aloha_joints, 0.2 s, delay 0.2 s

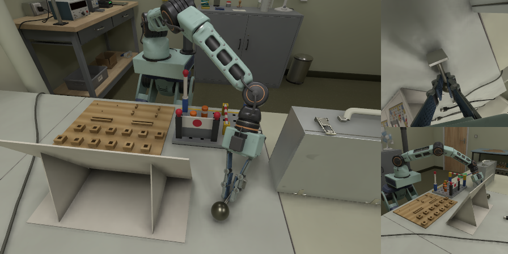R joints -35 69 26 57 -69 52 -72, 637 461 42, 55 -6 -83, 37 91 19, 12. Torso joints 278. Base. Camera 975 420 533, -76 -18 -63, -26 97 3
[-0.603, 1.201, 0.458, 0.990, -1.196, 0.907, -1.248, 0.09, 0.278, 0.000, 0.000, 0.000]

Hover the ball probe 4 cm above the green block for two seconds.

[-0.564, 1.107, 0.564, 0.910, -1.052, 1.079, -1.388, 0.00, 0.278, 0.000, 0.000, 0.000]
